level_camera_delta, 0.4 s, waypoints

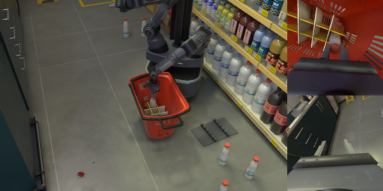R -198 822 1865, -71 41 58, 71 46 54, 58. L 73 1435 1637, 0 100 0, -51 0 86, 30. Base. Camera 1664, 0 66 75, 100 0 0

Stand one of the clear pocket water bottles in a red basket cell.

R500500500500500500500 L500501500500500500512 B500500500
